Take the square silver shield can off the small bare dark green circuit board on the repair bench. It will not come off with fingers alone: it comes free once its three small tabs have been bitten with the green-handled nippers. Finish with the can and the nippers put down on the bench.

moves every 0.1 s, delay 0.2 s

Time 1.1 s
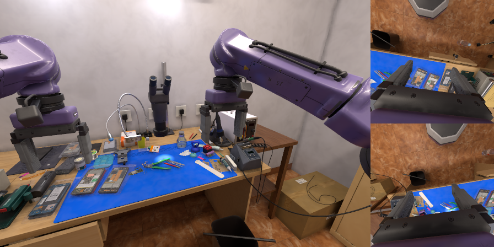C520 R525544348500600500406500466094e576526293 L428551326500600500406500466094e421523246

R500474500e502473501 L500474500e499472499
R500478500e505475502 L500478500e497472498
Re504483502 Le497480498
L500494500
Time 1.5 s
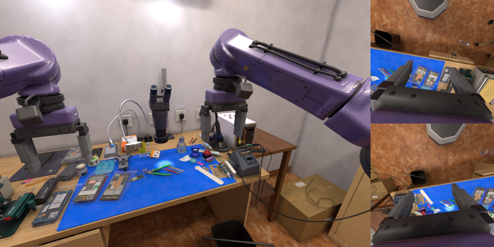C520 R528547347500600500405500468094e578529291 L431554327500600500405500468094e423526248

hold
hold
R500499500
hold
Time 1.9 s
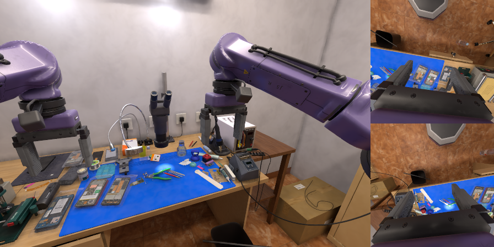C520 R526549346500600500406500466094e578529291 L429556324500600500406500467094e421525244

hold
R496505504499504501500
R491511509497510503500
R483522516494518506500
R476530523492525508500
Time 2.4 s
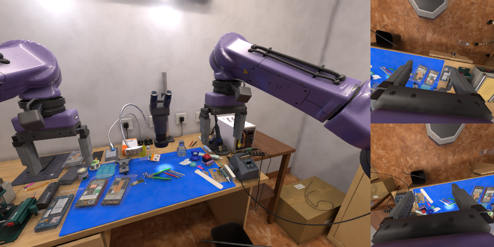C520 R525549347499600500405499468094e578529291 L429555324500600500406500466094e422525244

R471537527491530510500
R469540530491532511500e488516523
R468540530490533511500e490518523
R468540531490534511500e489519523
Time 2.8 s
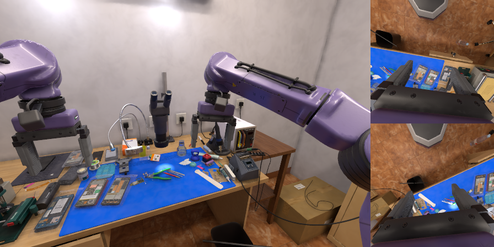C520 R518559354490599492401489495094e574532296 L429555324500600500406500466094e422525244

R468540532490534511500
R467540532491534511500
R467540533491534512500
R467539533491534512500
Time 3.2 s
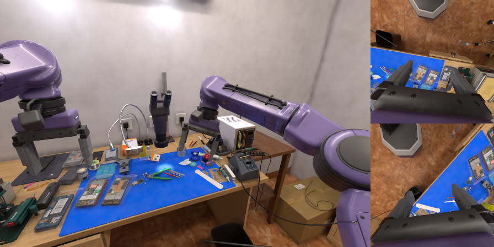C520 R506573365472595487410479539094e569539305 L429555324500600500406500466094e422525244

R468539534490534512500
R468539534490534511500
R468540534490534511500
R468540534491534511500
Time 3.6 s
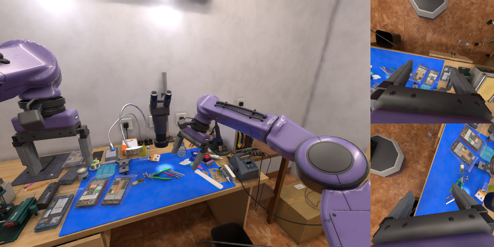C520 R497585374458590490431475568094e566543309 L429555324500600500406500466094e422525244

R469539535491534512500
R469539535491534512495
R469539535490534512500
R469539535490534511489
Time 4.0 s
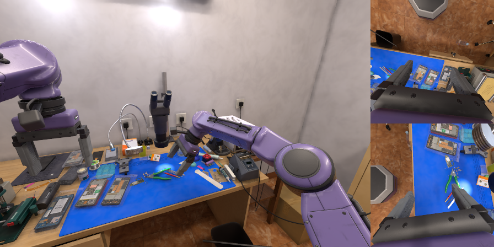C520 R487597385445584498464478591094e561549314 L429555324500600500406500466094e422525244

R470539535491533511500e479527512
R472537534491532510496e479528510
R477531529493527509500e481525508
R482523522495521507500
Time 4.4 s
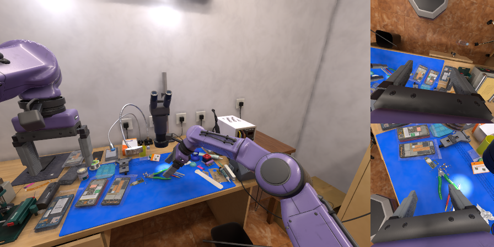C520 R477610397437577511502487599075e554557318 L429555324500600500406500466094e422525244

R489513513497512505500
R494505506499506503500
hold
hold
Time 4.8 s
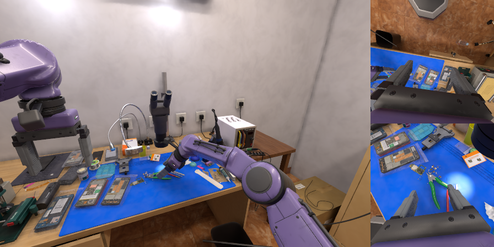C520 R471618403435573520524495597075e548564320 L429555324500600500406500466094e422525244

hold
R498502500500500500491
R496505501500501500465
R492508502
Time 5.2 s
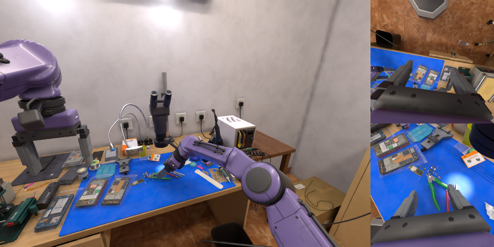C520 R471618404435573521525495597074e548565320 L429555324500600500406500466094e422525244

R490511503500502500490
R489514503
R490515503
R493516502
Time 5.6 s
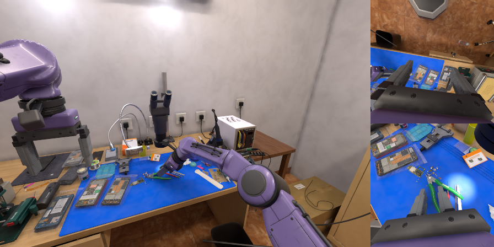C520 R468620404435573522527495596030e546566320 L429555324500600500406500466094e422525244

R495516502
R497514501
R498510501
R499506500
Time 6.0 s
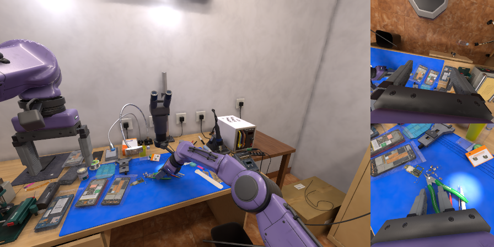C520 R466626405435573522527495596030e543571321 L429555324500600500406500466094e422525244

hold
hold
R500500500500500500494
hold
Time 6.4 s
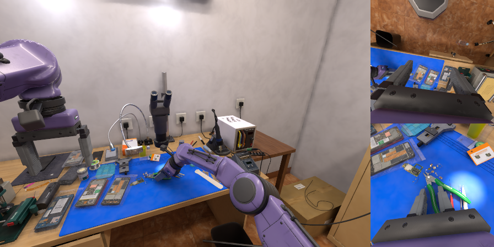C520 R466628405435573522527495596030e542572321 L429555324500600500406500466094e422525244

hold
hold
R500500500500500499485
hold
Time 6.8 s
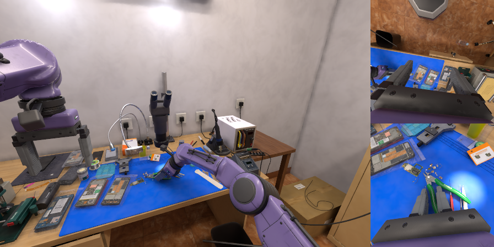C520 R466628405435573522527495596024e542573321 L429555324500600500406500466094e422525244

hold
hold
R500500500500500500497
R500500500500500500495
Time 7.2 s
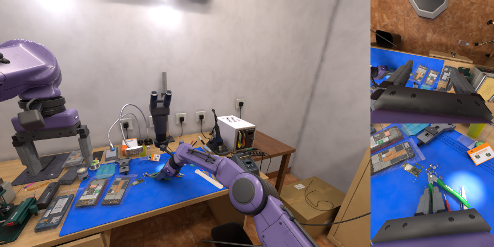C520 R466628405436573522527495596010e541573321 L429555324500600500406500466094e422525244

hold
R500499499
R500497499
R500494500
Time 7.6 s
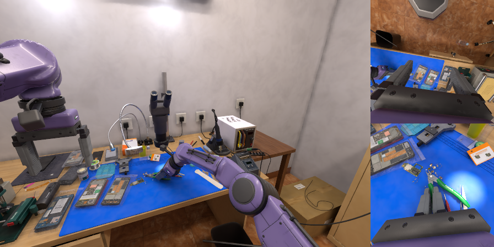C520 R466628405436573522527495596009e541573321 L429555324500600500406500466094e422525244

R500490500
R500489500
R500489500
R500492500
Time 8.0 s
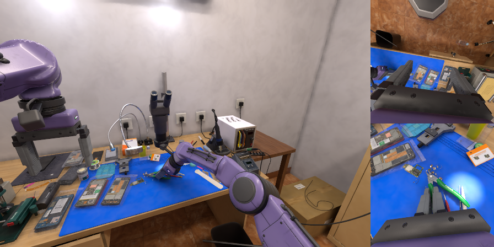C520 R466626405436573522527495596009e541572321 L429555324500600500406500466094e422525244

R500495500
hold
hold
hold
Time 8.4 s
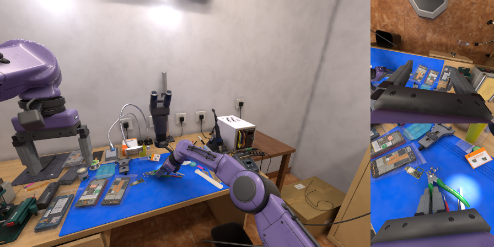C520 R466624405436573522527495596009e541571321 L429555324500600500406500466094e422525244

R498499492500499500500
R496499484500497500500
R492498470500493500500
R490498459499490500500
R488497450499488500500
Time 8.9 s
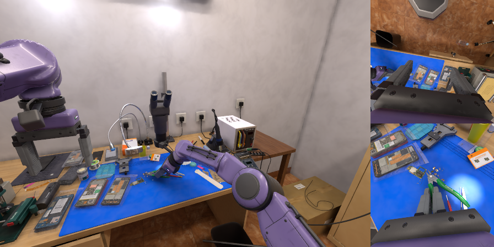C520 R465623402435573521526495596009e543568320 L429555324500600500406500466094e422525244

R486497446499488500500
R484497446499488500500
R481498446499487500500
R478500448499487500500
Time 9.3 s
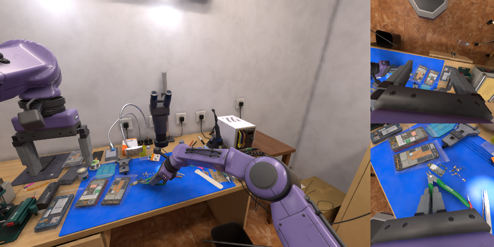C520 R461622387433573513514495599009e548559318 L429555324500600500406500466094e422525244

R475501450499487500500e500493497
R472503452499487500500
R472503456499488500500
R476506463499490500500
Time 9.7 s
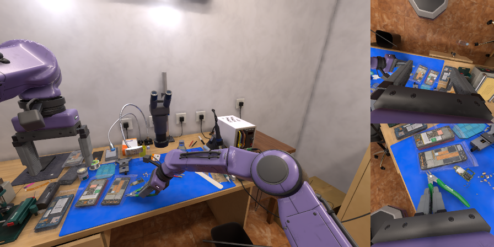C520 R454623370432573503500496600009e550554316 L429555324500600500406500466094e422525244

R482507472499493500500
R490510483
R496511492500498500500
R499510498
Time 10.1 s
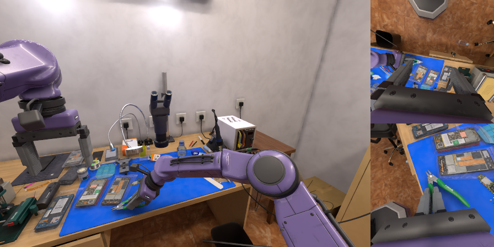C520 R446624359432574495489497599009e547554316 L429555324500600500406500466094e422525244

R500508500
hold
R500502500
hold
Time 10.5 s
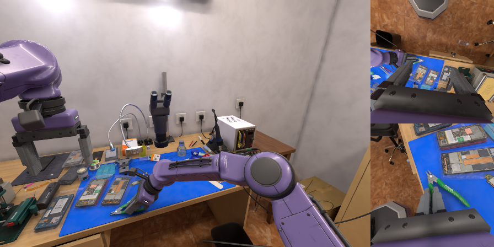C520 R446628357433574494488497599009e546555316 L429555324500600500406500466094e422525244

hold
R500501500500500500519
hold
hold
hold
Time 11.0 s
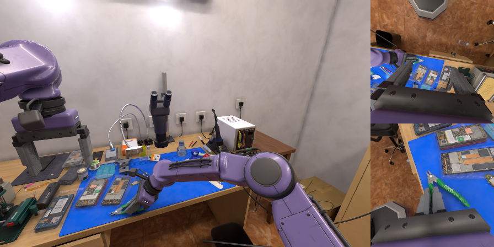C520 R446628358432573494488497599024e547556316 L429555324500600500406500466094e422525244

R500498499
R501495499
R504488500 L500502501500498500500
R509479501 L500507504500493500500
R520471502 L501515508500486500500
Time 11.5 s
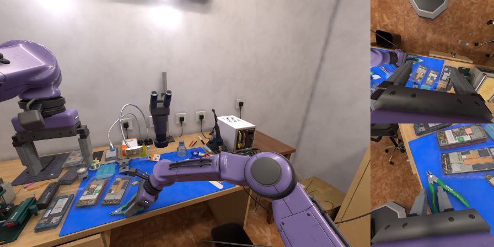C520 R446627357432573494488497599028e547555316 L429555324500600500406500466094e422525244

R535465502 L501524513500478500500
R550464503 L502531516500471500500
R562465505e554482487 L502534518500467500500
R569470506e558488486 L502536519500466500500
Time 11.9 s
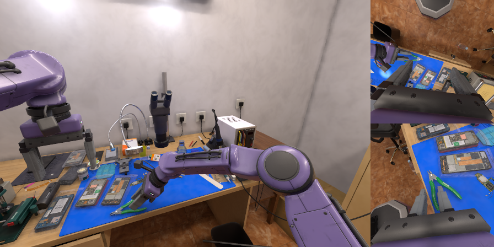C520 R453618358432573494488496599028e552550314 L430561327500600500413500451094e423526245

R574475508e559494485 L502536520500466500500
R576480509 L502537520500466500500
R577483510 L502537520501466500500
R578484510 L504537521501466501500
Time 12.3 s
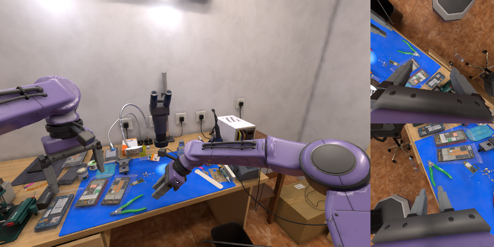C520 R478607361432573495488496599028e575545308 L430574334500600500441500419094e426528251

R578484510 L508538523501466501500
R577485510e546510480 L512540526500465500500
R576485510e542513481 L517542529500465500500
R568487509 L521544530500466500496
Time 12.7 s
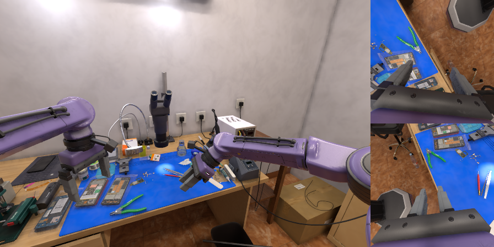C520 R500603364432573495488496599028e587545304 L432584340500600500472500404094e430531255

R556490507 L523545531501466500500
R538493505 L524545531501466500500
L523545532501466500500
L522544530501470500500
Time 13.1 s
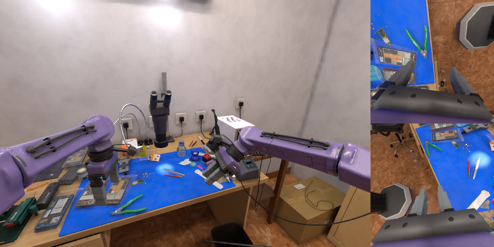C520 R521599366432573494488496599028e599549298 L438599350500600500511500401090e436539265

R502500500 L520543526500475500500
L516540520500483500497
L511537515500490500497
L507532511501496500500
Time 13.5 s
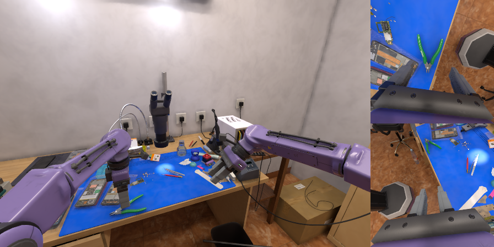C520 R524598367432573494488497599028e601550296 L445613359500600499543499410090e442553275

L504526508
L502517505
hold
hold
